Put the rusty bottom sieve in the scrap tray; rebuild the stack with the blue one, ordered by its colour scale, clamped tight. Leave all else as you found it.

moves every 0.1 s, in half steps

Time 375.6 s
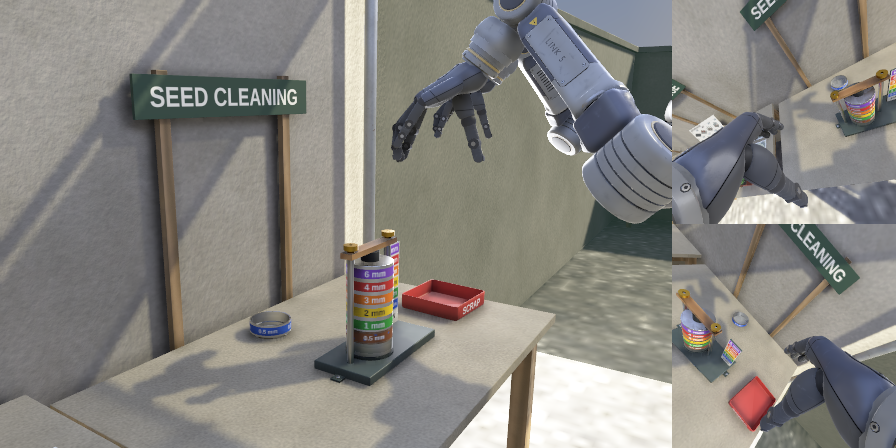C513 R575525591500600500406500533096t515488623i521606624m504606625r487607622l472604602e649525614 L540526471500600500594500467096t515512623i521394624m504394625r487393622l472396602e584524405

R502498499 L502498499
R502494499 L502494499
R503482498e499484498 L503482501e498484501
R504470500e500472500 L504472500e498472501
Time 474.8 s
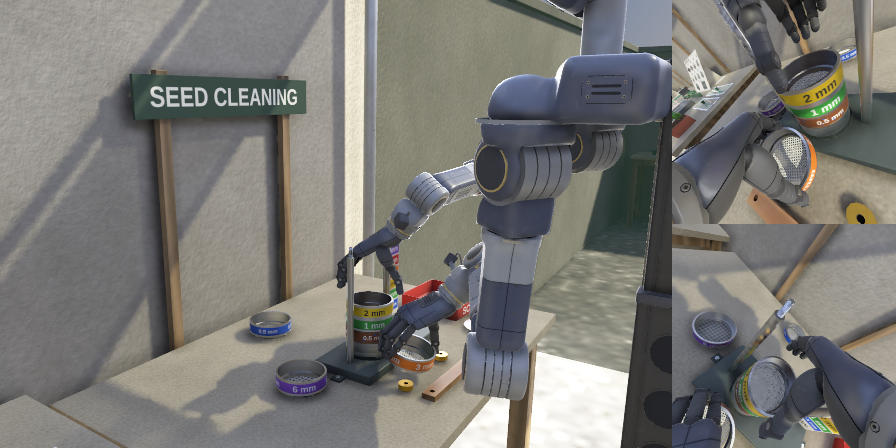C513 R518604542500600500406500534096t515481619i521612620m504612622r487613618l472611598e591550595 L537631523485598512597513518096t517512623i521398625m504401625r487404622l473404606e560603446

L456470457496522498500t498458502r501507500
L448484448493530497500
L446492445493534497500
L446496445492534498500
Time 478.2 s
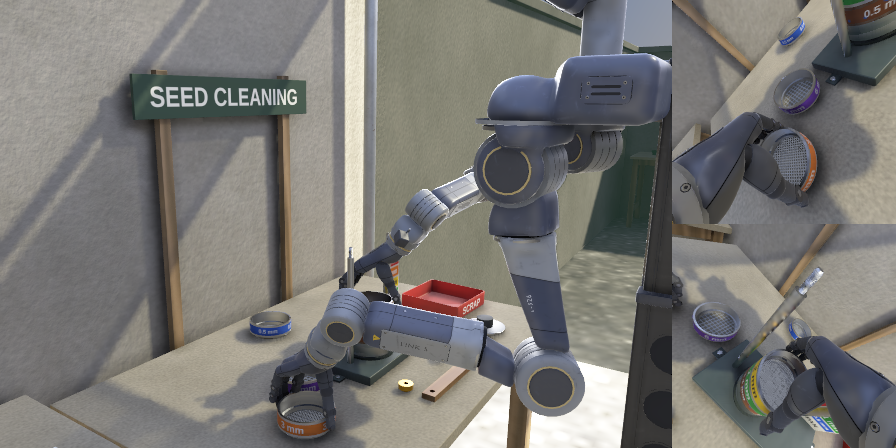C513 R518612541500600500406500534096t515484621i521611621m504610624r487609620l472604602e592554594 L488638477499600498564499424096t516512623i521397625m504401625r488404622l473404606e576602438

R503510501t500506502i500494503m500494501r500495501l500497502 Lt500496501i500502501m500502500r500501500
R503502501t500506502i500493503m500494501r500494501l500496502 Lt500501500i500499500m500499500r500499500l500499500
Rt500501501i500497501m500495500r500495500 L502502499t500502499i500499499m500497500r500497500l500498499
Rm500495500r500495500 L502498499t500502499i500497498m500496500r500496500l500496498
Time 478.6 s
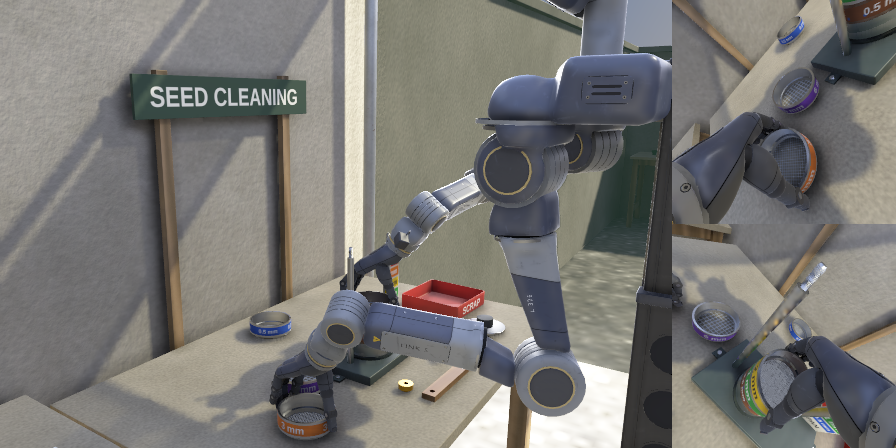C513 R518613542499600500406499534096t515486622i521610623m504604625r487603622l472599605e592554594 L488639477499600498564499424096t516515622i521395624m503399625r488402622l473404607e576602438

Rt500509503i500493503m500499500l500501500 L502492499t500504499i500494497m501493499r500491499l500492496
Rt501513504m500501500 L502486499t499506496i500491495m501490496r500487496l499487492
L502480499t499504498i500495498r500489496
Rm500499501 L501478502t499501499
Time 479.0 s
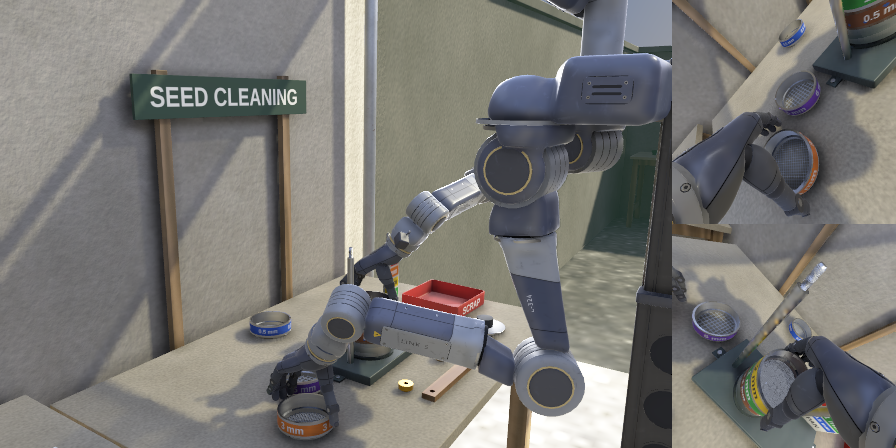C513 R518613542499600500406499534096t515488623i522609623m504604625r487600622l472599605e592554594 L488637477499600498564499424096t516520619i521387620m504389622r487389619l473394601e576602438

Rt500507502i499494502m500497501 L501476502
L504474502r500499500l499496497
L505472504t500499500
L509472506l499496497
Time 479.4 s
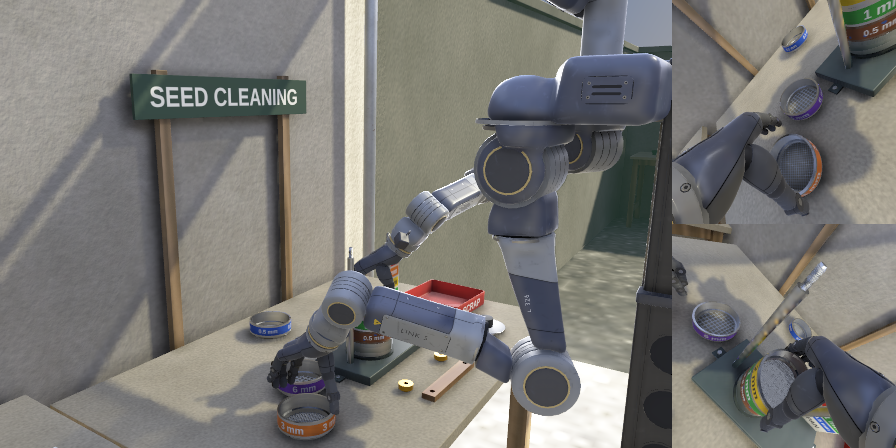C513 R518613542499600500406499534096t515488623i521608623m504603626r487600622l472598606e592554594 L489630478499600498565499424096t515519619i521387621m504388621r487387618l472393600e575602439

R502498499 L511472509l499496497
R502492499 L516474513
R502482499 L520474515
R502470499 L524478518
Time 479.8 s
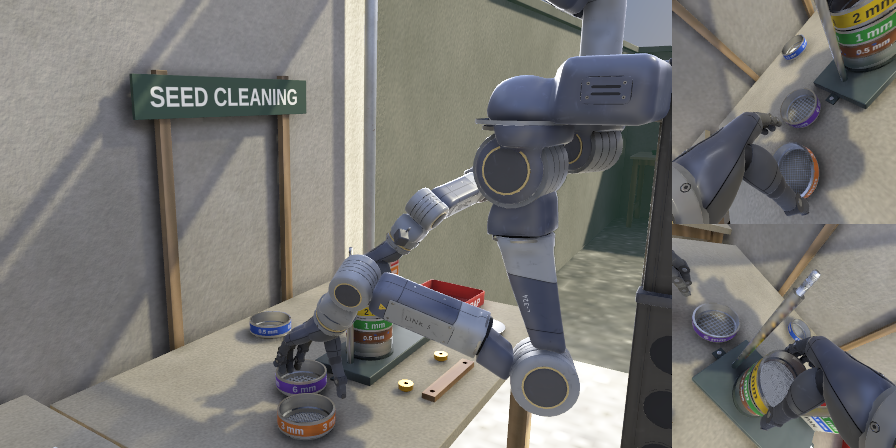C513 R518611542500600500406500534096t515489623i521606624m504603626r487600622l472598606e592554594 L492625481499600498564499424096t515519619i521387621m504388621r487387618l472392600e575602438

R502462499t499510503i500494502m500494500r500498500l500499500 L527482522
R508462494t499511503i500494502e495478506 L530484526502500499500
R525470483t499513503i500493502 L534486528
R545480470t499515503r501498500 L537488530
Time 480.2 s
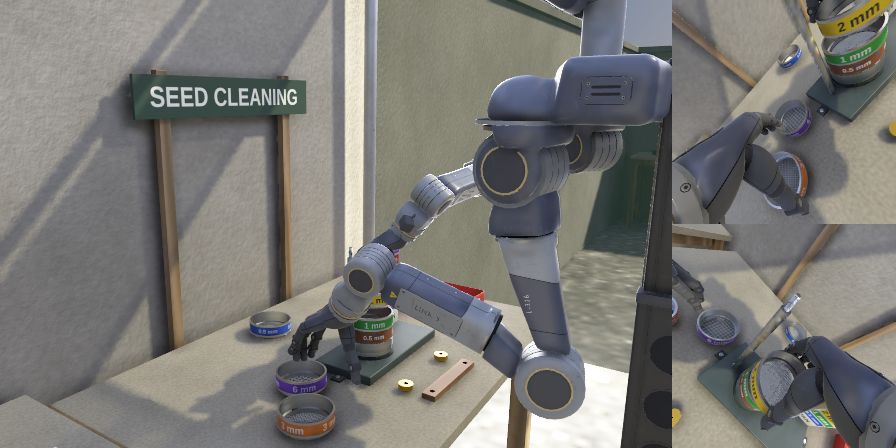C513 R521604539500600500406500534096t515489623i521605624m504603625r487600621l473594607e592550595 L499622487500600499565499424096t515519619i521388621m504388621r487387618l472392599e576601435

R566490455t499516503m501493500r501497501 L542488537
R582496449500498500500t499516503i499492502m501492500r501496501e500514493 L549484544
R589502456502494499500e507510500 L562482555
R588512476502486499500t499517504i499491503m500492501e531502513 L573478564
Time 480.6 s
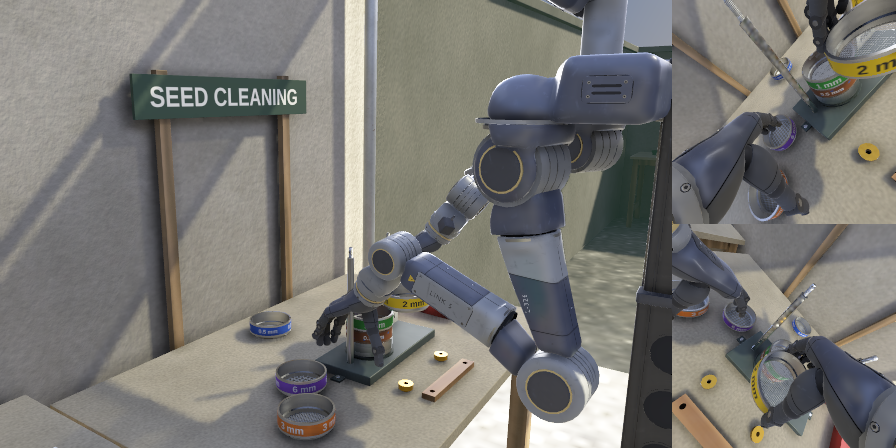C513 R539604530499600500405499531096t515491624i521604624m504603625r487599622l473594607e592553595 L510618498500600499565499424096t515519619i521388621m504388621r487387618l472392599e577600431

R581524508500476500500e572482535 L579478570502500499500
R574532534499468498500t499520504i500490503m500491501e609458549 L581476573
R570538549499464498500t499522504e628436546 L581474573
R566540554500464500500t500524504i499489503m501491500e629424533 L579474574
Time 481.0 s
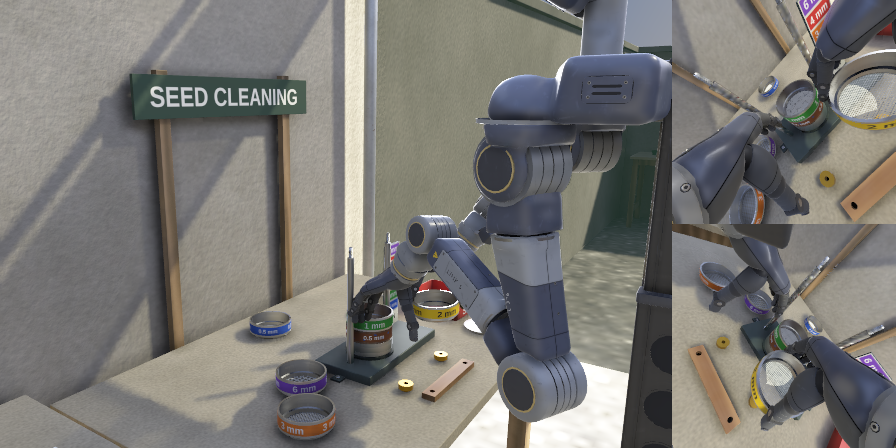C513 R554612538499600500400499507096t515489623i522605624m504603626r487599622l473594607e613545603 L527613514500600499565499424096t515519619i521388621m504388621r487387618l472392599e572601431

R563538554500464500500t500526504e618420517 L576476576502500499500
R563538554500466500500t500526504i499487503m501490500e602420503 L554480579
R562540555500466500500 L506488583
R557544551500466500500t499526504i499485504m501488501r500495501 L460496580
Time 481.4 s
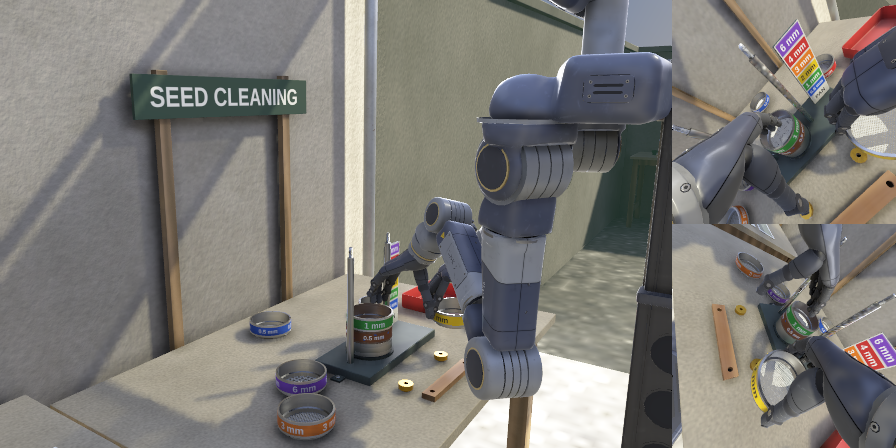C513 R568621550499600501402499481096t515492624i522605624m504603625r487599622l473594607e636529605 L534610532500600499565500424096t515519619i521388621m504388621r487387618l472392599e562603446

R548552542499466498500t499528504 L432502568
R537554530499472498500e538508491 L428504551
R522546514500486500500t499532504i498484504m500487500e541542486 L440504536503500501500
R508534502t499534504e529544490 L460502523
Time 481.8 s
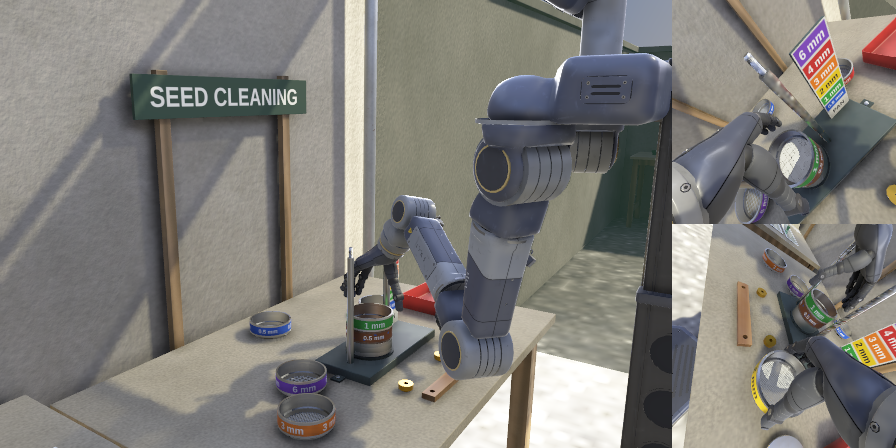C513 R574631556500600500406500466096t515490624i522606624m504603626r487599622l473594607e646530602 L522611542500600499565499424096t515519619i521388621m504388621r487387618l472392599e555601458

R503516498500498500500e510526493 L481500508
Rt500535503i499482504m501486500r501495501e501508497
hold
Rt500536502i499480504m501485500r501494501
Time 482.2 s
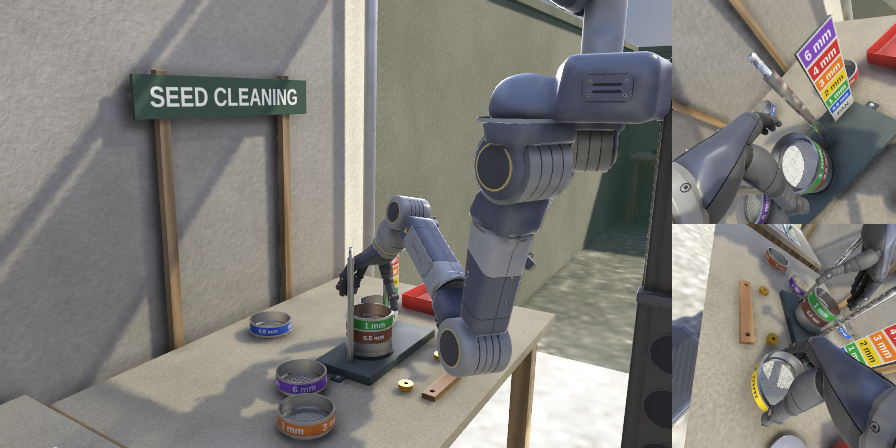C513 R575633556500600500406500465096t515493624i521605624m504603625r487600622l473594607e648533602 L519611544500600500565500424096t515519619i521388621m504388621r487387618l472392599e554600459

Rt499537502m501484500
hold
Rt499539501i499479504m501483500
hold
Rt499541501i499478504m501482500r501493501
hold
Rt499542501i498477505m501481500
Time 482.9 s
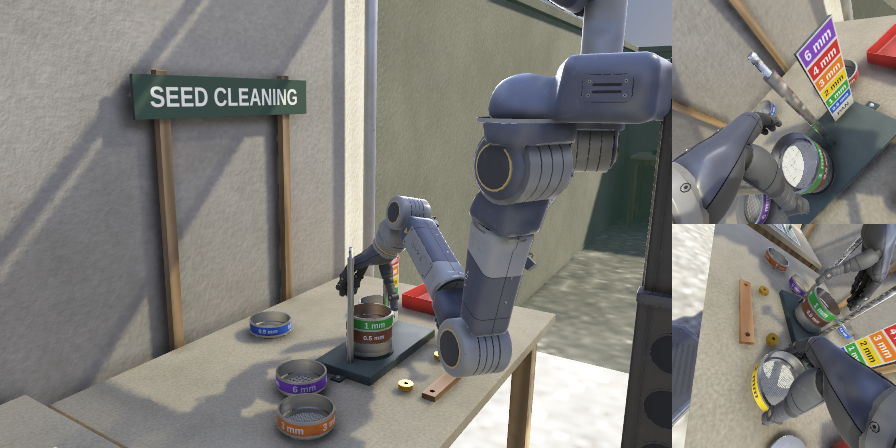C513 R575633556500600500406500465095t515494625i521605624m504603625r487600622l473595607e648533602 L519611544500600500565500424096t515519619i521388621m504388621r487387618l472392599e554600459

L499500496
R501510497499500503500 L499522496
R502526499e526542485 L499546496t500498501i500505502m500501501r500503502l500503502
R502530499499500503500e531548481 L501548494t500495503i500507504m500504503r500506503l500507505
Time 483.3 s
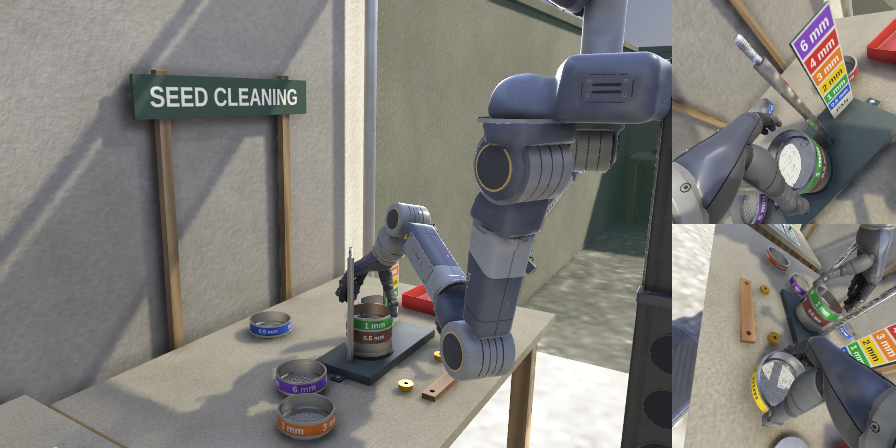C513 R575636556499600500406498465096t514493624i521605624m504603626r487599622l473595607e650537600 L519616543500600500565500424096t515519619i521388621m504388622r487387619l472393600e556601457

R501524497t500537502i499481504m501485500r501495501e518534488 L502534496
Rt500515503i499492503m501494501r501498500l500501500e507518493 L501518497t500495502i500505502m500505502r500506502
Rt501500500i501500500m500501500r500501500 Lt500494502i499500500m500505501r500505501
Rt500499500i500501500m500502500r500502500l500502499 Lt500499500i500499499m500505501r500505500
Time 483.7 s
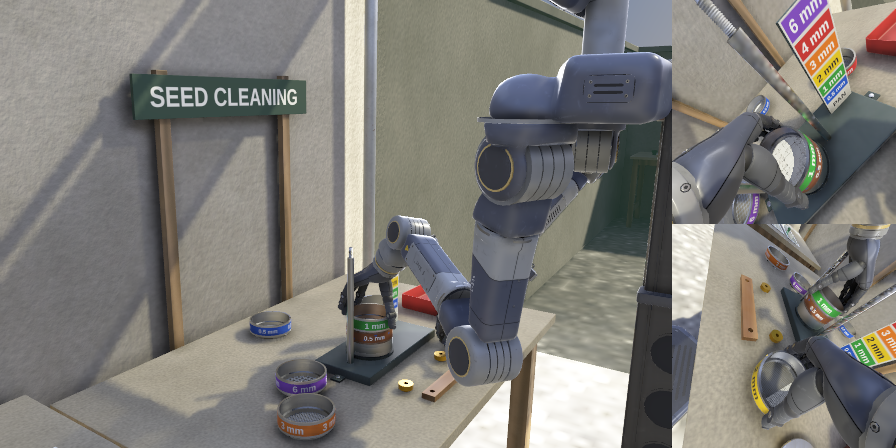C513 R575638556496600499406496465096t514490623i521606624m504603626r487599622l473595607e654541598 L519621543500600500565500424096t515513622i521393624m504393624r487395622l472399604e557602454

R503506498t500499500i500503499m500504500r500504500l500503499 Lt500501500r500505500l500499500
R503498498t500499500i500504498m500504499r500505500l500504498 Lm500506501r500505500
R502490499t501491496i500508495m500508496r500511496l500510494 Li500499500r500505500l500501500
R502486499t501491494i500510493r501510496 Lt500494502i500501500m500501500r500499500
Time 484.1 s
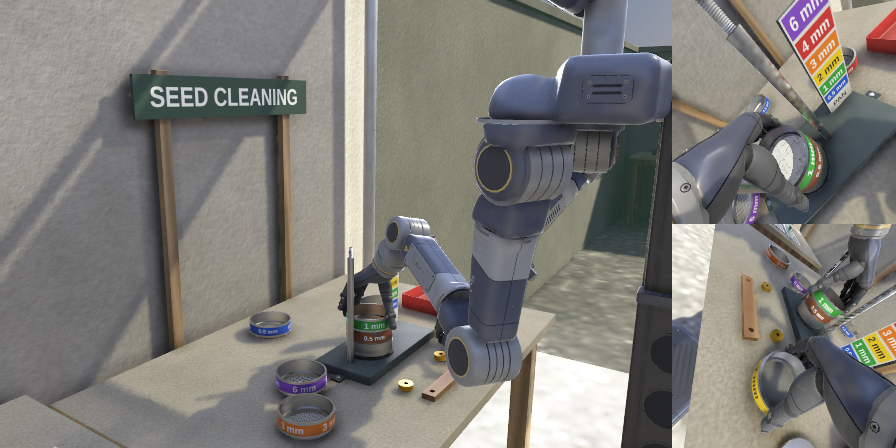C513 R575638556497600499406497465096t514487623i521609623m503607625r487604622l473598606e654541598 L519621543500600500565500424096t515516622i521392623m504397625r488400621l472399604e557602454

R501486497t501495496i500508494 Lt500475505i499509502m500504500
R501484497t501500499i500499499 Lt500458505i499518504m500509501
R501484497t500502502l499504497 Lt501454502i499521504m500515501r500505501
R498482497 Lt501460501i499521504m500518501r501510501
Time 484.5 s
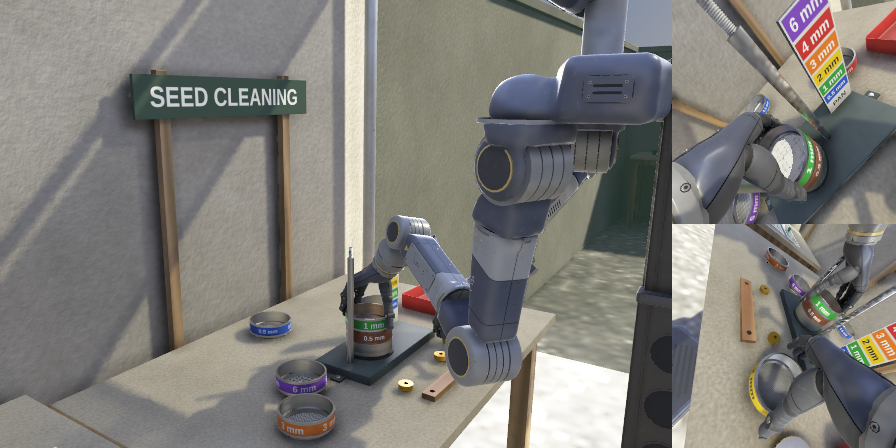C513 R575635556498600499406498465096t515481620i521614619m503613622r488613618l473604602e654538599 L519621543500600500565500424096t515506624i521394623m504395625r487398621l473403606e557602455

R497482495l499504497 Lt501458501i499525506m500522500l499499500
R497480495i500499501 L499500498
R497480495l499504497 L499496498t500458501i499526506r501509501
R495480493500502500500 L501488497
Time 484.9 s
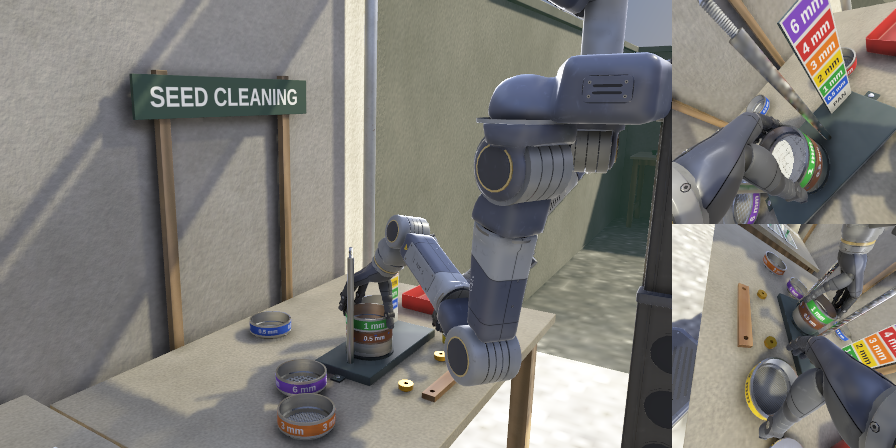C513 R574631556498600499406498465096t515481620i521612620m503613622r488613618l473605602e653535599 L519620543500600500565500424096t516508624i521393624m503397626r487401622l472402606e557602455

R494480492500506500500l499504497 L501476497i499527505m501518499
R492478488500508500500l499504497 L502466499
R488480486500508500500 L503460498
R486482483500510500500l499504497 L515466487
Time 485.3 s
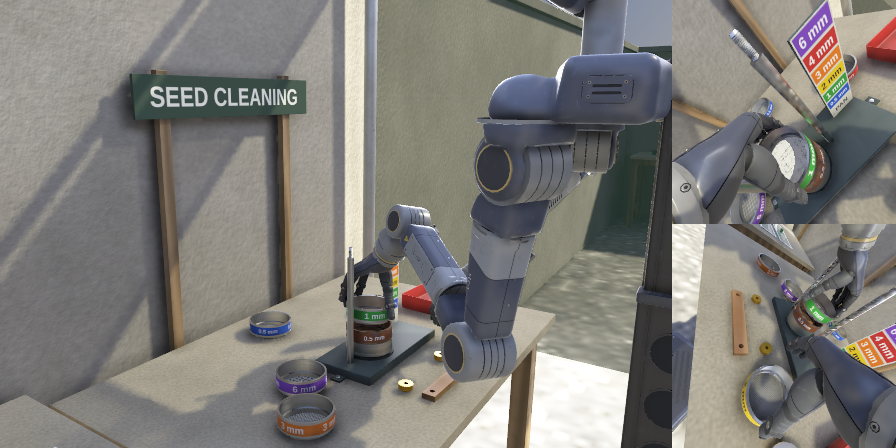C513 R572626554498600499405497470096t515481620i521612621m503613622r488613618l473606601e655537598 L519614543500600500565500424096t516510624i522396625m504398625r487402622l472402606e555601457

R483484482502510499500l499504497 L534474475t499454502i498523505m501517500
R481484479502512499500e498538494 L557486459
R480486477500514500500l499504497e498546489 L572492446
R474488472500514500500l499504497 L570500433500502500500
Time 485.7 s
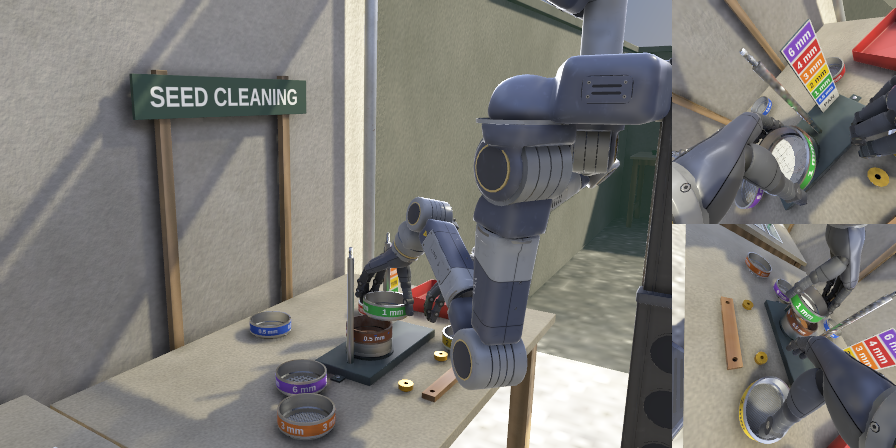C513 R568623550498600500402498479096t515481620i521612621m503613622r488613618l473606601e656545596 L530611535500600500565500424096t515510624i522394624m504398626r487402622l472402606e559602451

R468490466500516500500l499504497 L558506422500506500500
R456488457500522500500l499504497 L519516417500510500500
R443484449502528499500l499504497 L476526415499514498500
R435480440502534499500l499504497 L450530416499516498500
